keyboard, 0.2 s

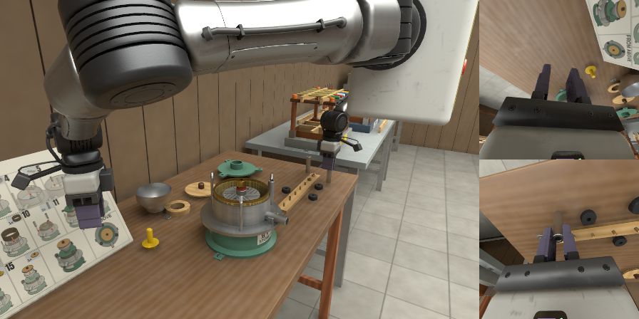R 344 426 1129, -1 100 0, -51 0 -86, 16. L -287 316 546, 0 100 0, -24 0 97, 30. Base. Camera 505, 0 34 94, 100 -1 0

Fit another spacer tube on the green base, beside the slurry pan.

R> a21 r16 s15 x16
